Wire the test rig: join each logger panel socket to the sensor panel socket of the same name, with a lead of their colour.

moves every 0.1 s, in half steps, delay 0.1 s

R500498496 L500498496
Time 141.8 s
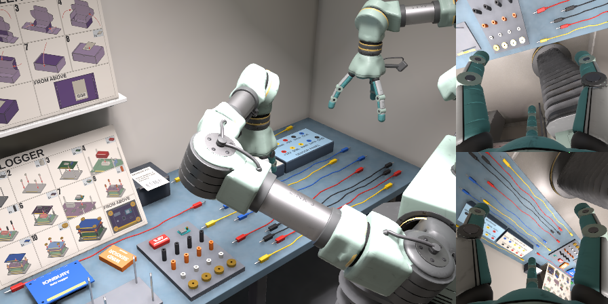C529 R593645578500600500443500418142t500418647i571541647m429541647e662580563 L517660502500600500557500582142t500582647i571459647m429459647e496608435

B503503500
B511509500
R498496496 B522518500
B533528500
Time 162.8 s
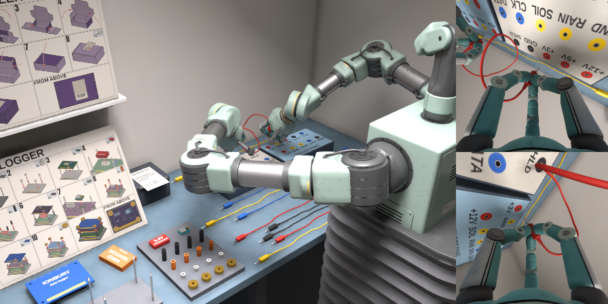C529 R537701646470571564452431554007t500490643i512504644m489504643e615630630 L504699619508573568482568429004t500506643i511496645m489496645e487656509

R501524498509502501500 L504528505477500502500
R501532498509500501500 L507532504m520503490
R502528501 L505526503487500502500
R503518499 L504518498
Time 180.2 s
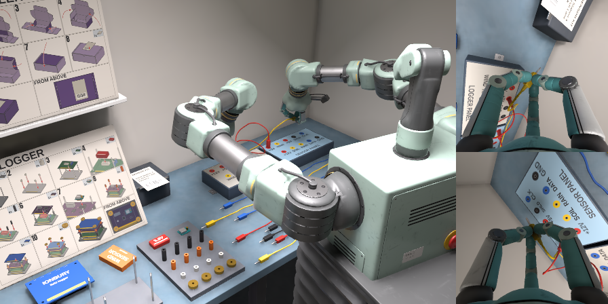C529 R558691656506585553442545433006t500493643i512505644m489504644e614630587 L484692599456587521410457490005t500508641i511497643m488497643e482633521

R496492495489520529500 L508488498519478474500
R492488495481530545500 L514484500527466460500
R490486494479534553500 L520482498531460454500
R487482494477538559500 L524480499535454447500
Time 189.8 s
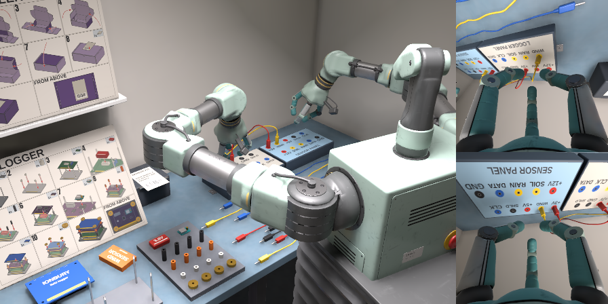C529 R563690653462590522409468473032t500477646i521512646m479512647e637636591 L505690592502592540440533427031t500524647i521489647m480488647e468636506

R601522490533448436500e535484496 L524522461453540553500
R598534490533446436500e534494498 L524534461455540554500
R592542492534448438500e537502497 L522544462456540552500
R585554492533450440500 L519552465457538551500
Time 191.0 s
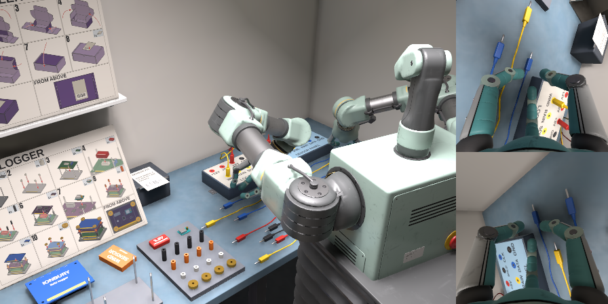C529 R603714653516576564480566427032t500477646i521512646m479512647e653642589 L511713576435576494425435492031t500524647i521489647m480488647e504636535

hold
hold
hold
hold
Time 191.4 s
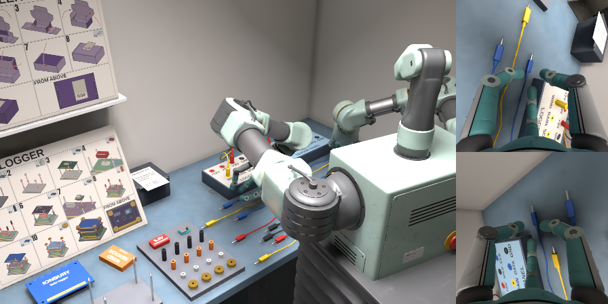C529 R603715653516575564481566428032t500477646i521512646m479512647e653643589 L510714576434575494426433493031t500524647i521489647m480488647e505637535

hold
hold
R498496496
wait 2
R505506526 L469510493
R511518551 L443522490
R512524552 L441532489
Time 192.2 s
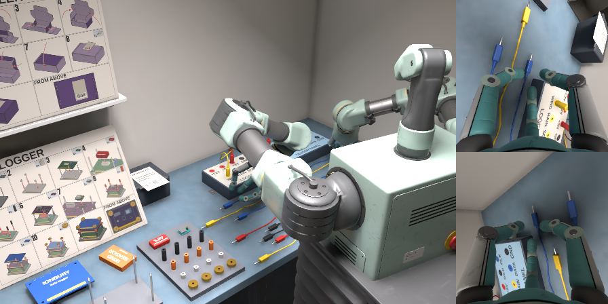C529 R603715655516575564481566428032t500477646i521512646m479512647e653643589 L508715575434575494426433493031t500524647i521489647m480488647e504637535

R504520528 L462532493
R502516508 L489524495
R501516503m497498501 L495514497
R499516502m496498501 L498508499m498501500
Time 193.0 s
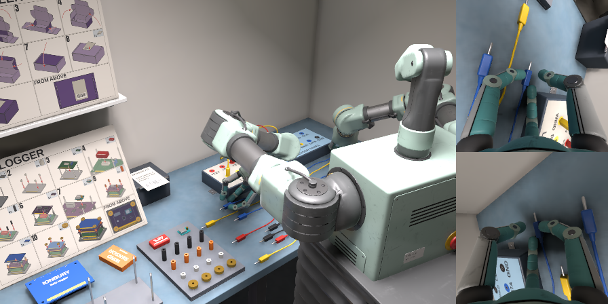C529 R604722661516575564482566427024t500480646i518510646m485510646e650648590 L502722575434575494426433493024t500520647i517490647m483490646e499643533

R499500494t500501499i497499499m501498499 L501502498t500494498i492505496m507504497
R499502497t500505497i493496496m506496496 L501502498t500490496i487507493m512507494
R499506497t500508496i488493493m511493493 L498504499t500488494i484509491m515509491
R498506496t500510495i487492492m513492492 L499506497i487506493m513507493
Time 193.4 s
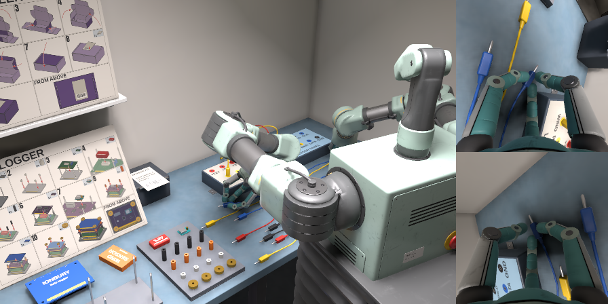C529 R604723661516575564481566428015t500484645i514508645m488507645e650649590 L502723575434575494426433493010t500512644i512495644m488494644e500644533

R499506494t500505498i491496496m509496496 L501506498t500503504i504495503m496496503
Rt500503499i490497495m509497496 Lt500508504i501495502m499496502
R500500496t500502500i488497495m510497495 Lt500503502i494499498m506499498
Lt500494496i487504494m512504494
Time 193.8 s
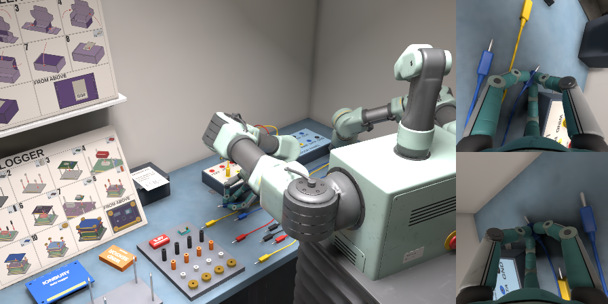C529 R604725660516575565481566428007t500491642i513503643m489503643e650650590 L503724575434575494426433493011t500513645i513495645m487495645e500645533

R499496497 Lt500491495i486506492m514506492
R500484496m511498495 L500486496m513505493
R499466494 L502466497t500496498
R498432492e503458502 L505432496i487504493m513504493
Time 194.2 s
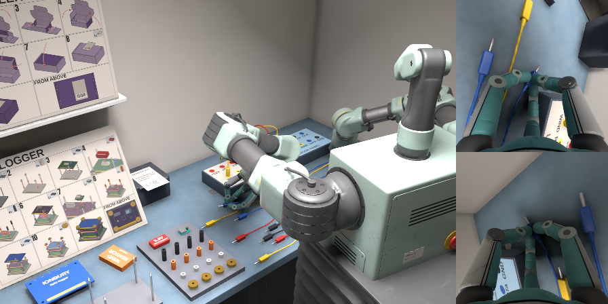C529 R604724660516575564481566428006t500492642i513503644m489502643e650650590 L503724575434575494426433493005t500507642i511497644m488497644e500645533

R497408489 L507410497t500498499i486504493
R499422490 L507424497
R498456492i488498494 Lm514503493
hold
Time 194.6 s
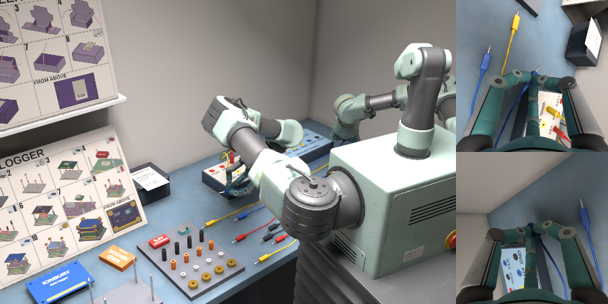C529 R604711659516575565481566428006t500492642i513503644m489502643e652641590 L504711575434575495426433492005t500507642i511497644m488497644e500635533

R498496499 L498498499i486503493
hold
Lt500499500
hold
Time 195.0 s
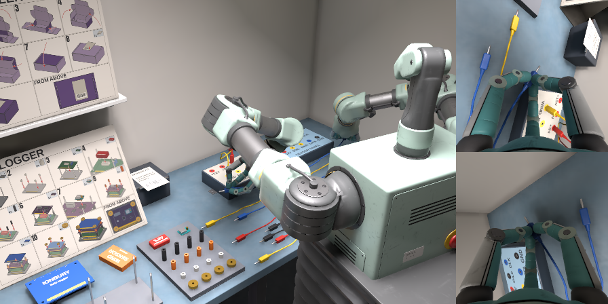C529 R604711659516575564481566428006t500492642i513503644m489503643e652641589 L504711575434575494426433493005t500507642i511497644m488496644e500634533

R501494494 L499496494
Li485503492
Lm514502493
Ri488499494
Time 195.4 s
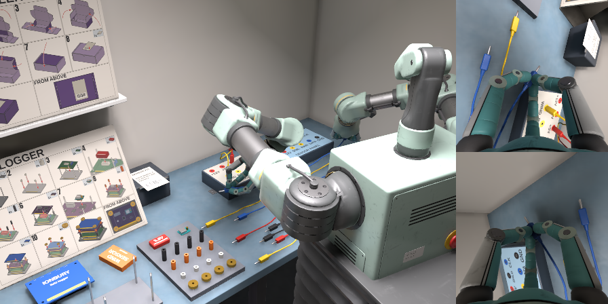C529 R604711659516575564481566428006t500492642i513503644m489503643e653641589 L504711575434575494426433493005t500508643i511497644m488496644e500634533

hold
Li485502492
Lm515502493
R498488496499506506500 L503488502505496496500
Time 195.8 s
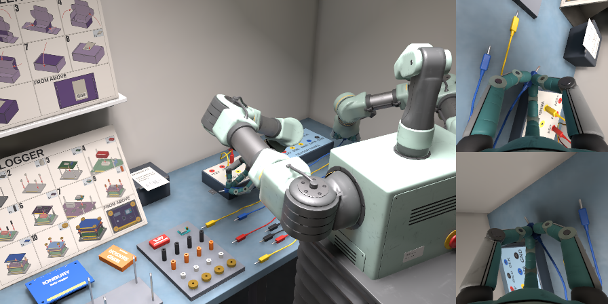C529 R604711659516575564481566428006t500492642i513503644m489503643e653641589 L504711575434575494426433493005t500507642i511496644m488496644e500634532

R493472496497518520500 L509472512513488487500i484502492
R487456494496528533500 L516456527523480479500
R484448492494536543500 L520448536530474474500m515503492e485486490
R480446495493542550500 L526446542534472472500e486488492
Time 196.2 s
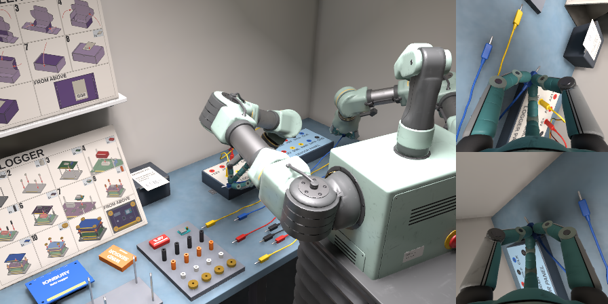C529 R603707659513578561465562429006t500492642i513503644m489503643e653639589 L506706578440580496422441481005t500507642i511496644m488495644e499631532

R477446495491546553500 L530446547536470468500e488490493
R472448496490548557500 L531446552538468465500e487484490
R467450496491550560500 L532448558542466463500e490490494
R464454497490552562500 L535452562543464461500
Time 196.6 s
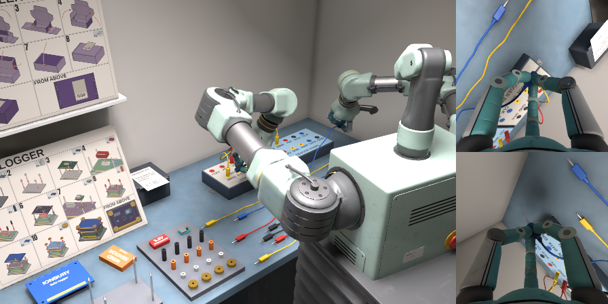C529 R598698658503584555430541441006t500492642i513503644m489503643e655636589 L512698587457590505418463456005t500507642i511496644m488496644e496628530

R463456498489554564500 L536456563543464461500t500500501i483502491
R461460499489556566500 L538460564543462461500
R460466501489556566500m512498495 L538466564546462460500m516503492
R458474500489556566500 L538472564546462460500
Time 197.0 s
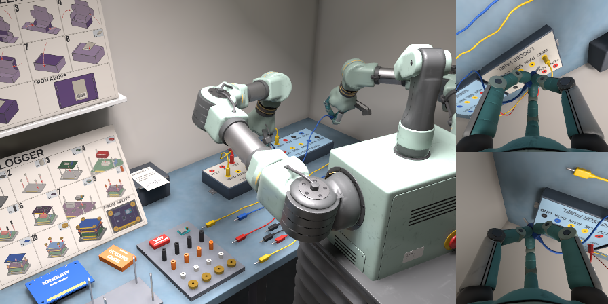C529 R591691658487585551405505468005t500492642i512503643m489502643e657634588 L519691600476595521427496432005t500507643i511496644m488496644e494627528

R458480500490554565500 L536480563546464460500
R458488500490554565500m512498494 L536488560543464461500
R461494499490552562500e502518501 L533496556542466463500t500501500
R463502498491550560500 L532502551541466464500
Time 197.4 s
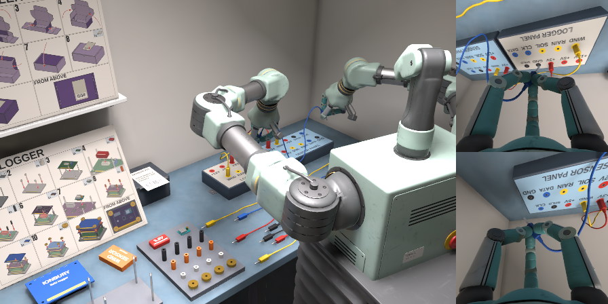C529 R583688659471580552406466501005t500492642i513503643m489502644e659636588 L526688612490590542447531421005t500507643i511496644m488496644e492630528

R468510499491546556500 L528510546539468468500
R471518498491544553500 L525518539536470468500
R475524499491540549500 L520524532534474472500
R478528498494534541500m512499494 L517530525526478476500m516503491
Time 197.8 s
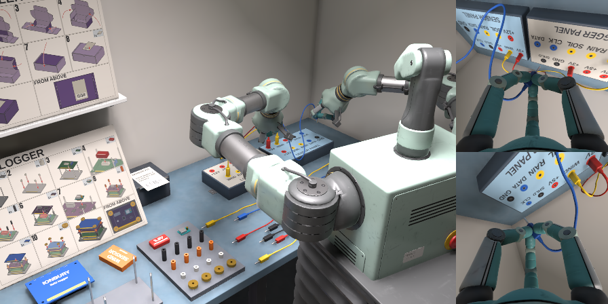C529 R578691660461572557427438528005t500492642i513503643m490502643e660640588 L531690621497579561471557423005t500508643i511496644m488496644e491637528

R483534497496524528500 L512534519519484484500
R488536497 L510536514511492490500
R492538497500506507500 L506538506i482502490
R495530497 L503530502503500499500
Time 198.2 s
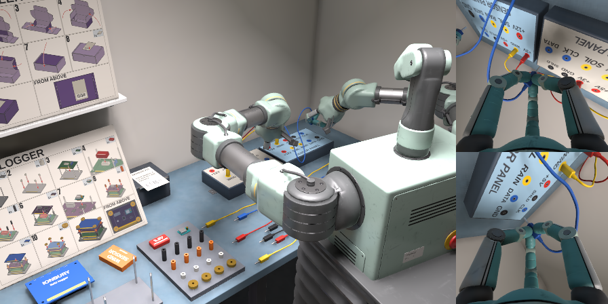C529 R575698660458567561443428539005t500492642i513503643m490503643e660648588 L533697625499572569484568428005t500508643i511496644m489496644e491647528

R496518495 L501520498
R498506496 L499508497i483501491
Ri488499495
hold
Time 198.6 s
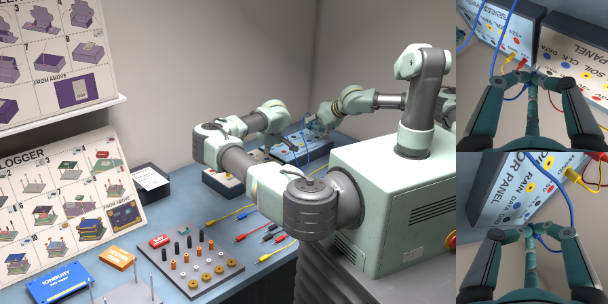C529 R574701660458566562443428539005t500492642i513503643m490503643e660650588 L534700626499572569484568429005t500508643i511496644m489496644e492649528

Lt500501501i482501491
Ri489497494m510497494
hold
Lm516502492
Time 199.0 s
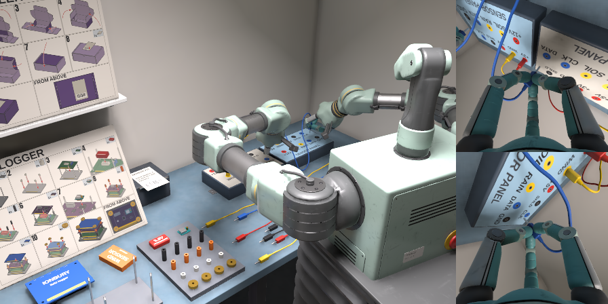C529 R574701660458566562443428539005t500492642i513503643m490502643e659650588 L534700626499572569484568429006t500509644i511496644m488496644e492649528

Ri489498495m510498495
Ri489499495
R500498496498500499500 L499500497
R500510496492500505500 L499514497499500497500
R501524494488500509500 L498528499499500494500
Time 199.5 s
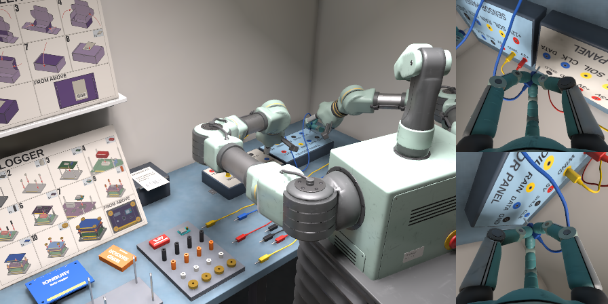C529 R574701660458567562443428539005t500492642i513503643m490502643e659650588 L534700626499572569484568429006t500509644i511496644m488495644e492649528

R501532494488500509500t500501499 L498534499
R501528494 L498530499
R499518494 L499520497
R498512496 L500512496
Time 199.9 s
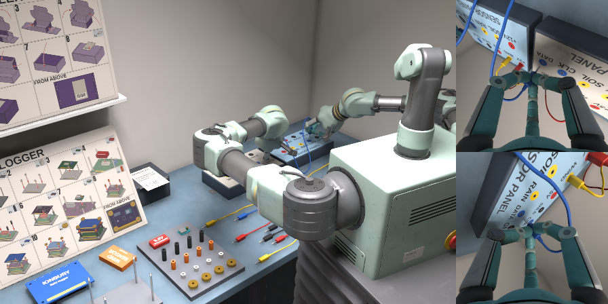C529 R575706660455569557446428544005t500492642i513503643m490502643e660652587 L533705626500573569485568428006t500509644i511496644m488495644e492653528

R498510496 L500510496
R500516496 L500514496
R500520496 L499520497
R500522496m511499495 L499522497
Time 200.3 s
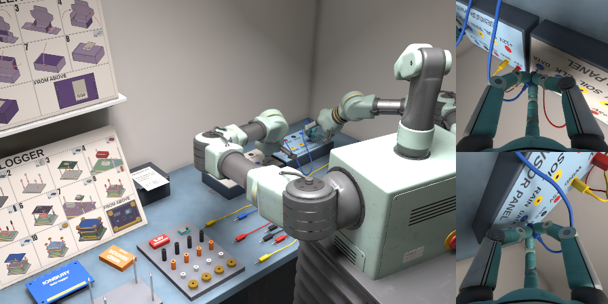C529 R574709659455569557446428544005t500492641i513503643m490502643e659654587 L533708626501573569486568428006t500509644i511496644m488495644e493655528

R499518497 L499520497i483501491m515502492
Ri489498495m510498495 Lt500500499
Lt500495497i489508494m513506493
hold
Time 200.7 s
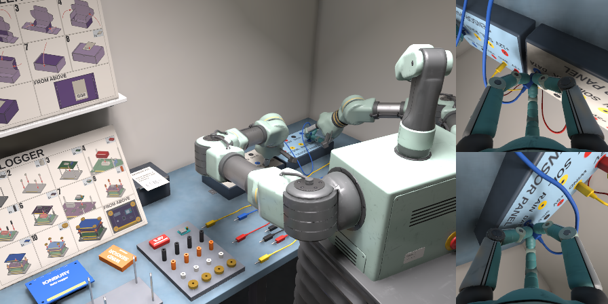C529 R574711659455568557447428544005t500493641i513504643m490503643e659656587 L534711626501572569485568429007t500509644i509493644m487495644e493657528

hold
R499502494t500507496i480492488m519492488 L499500497t500491494i480511486m523510486
R499498494t500511493i475489483m524489483 L502496497t500489493m522510486
Rt500505497i482493489m517493489 Lt500497498i493503496m508503496
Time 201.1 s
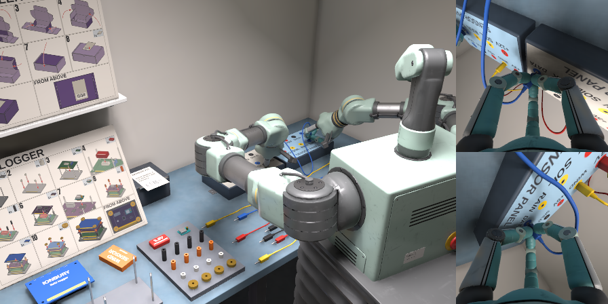C529 R574711659455568557446428544003t500494640i512503643m489502643e659656587 L534711626501572569485568429004t500506642i510496644m488496644e493657528

Rt500492504i496501499m503502499 Lt500502501i500499500m499499500
Rt500484506i506507503m493508503 Lt500503501i502498500m497498500
Rt500482507i508509504m491509504 Lt500505501i503497500m497497500
Rt500488504i509509503m491510503 Lm498498500
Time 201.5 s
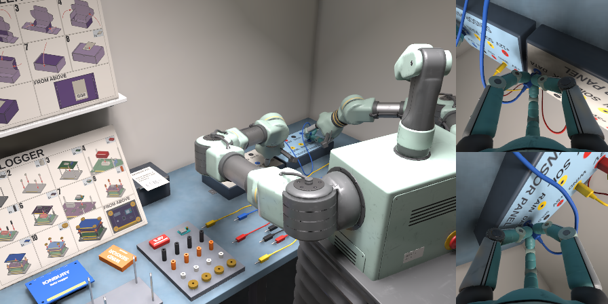C529 R574711659455569557446428544009t500489643i513504644m488504644e659656587 L534711626501573569486568428007t500507642i511495644m486496644e493657528

Rt500495502i505505502m495505502
R500498496t500496502i501501501m499501501 Lt500503501
R500496496t500495502i499499500m501499500 L498494496t500505502i502498501m500498501
R500482496496500502500 L498478496499500497500t500507503i503498502m499497502
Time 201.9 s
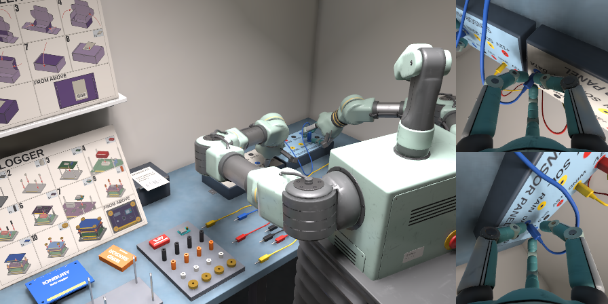C529 R574711659455569557446428544028t500481646i520512647m480512647e659655587 L534711626501573569486568428013t500512643i514493644m484494644e493657528

R499468497492500505500t500500501i496497499m504497499e495476504 L497462498500500493500t500505503i502499502m501497502
R501460498491500504500t500506498i490494496m510494496 L497458498500500493500t500499500i496502499m505501498
R498464499491500504500t500517492i480488489m520488489 L496466495500500493500t500499501i499500501m502500500
R499478497t500503500i498499500m501499500 Lt500497501i497501501m503502501
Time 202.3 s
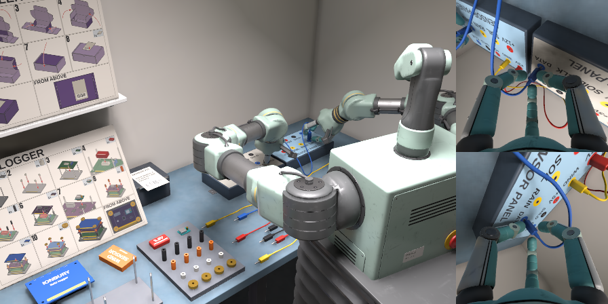C529 R574707659454570555448429547023t500480647i516509646m484509646e659652588 L534706626503573569487568428019t500517646i515491646m485491646e492654528

Rt500500502i501501503m499501503 L498488496i498501502
Rt500496504i508506505m492506505 L499496497t500496501i497502501m503502501
Rt500501502 Lt500495500i496503500m505503500
Rt500504501 Lt500495500i495503500m505503500
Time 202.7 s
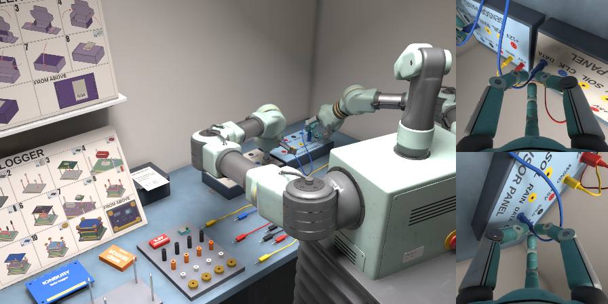C529 R574705659453571553448430549013t500485646i512507646m488507646e659650588 L533704626504573569489568428013t500514647i512493647m487493647e491653527

Rt500505500 Lt500494500i495503500m505503500
Rt500506499 Lt500494500i495503500m505503500
Rt500505497i494497497m505496497 Lt500494499i494504499m506503499
Rt500505497i493495497m507495497 Lt500499500i493504499m507504499
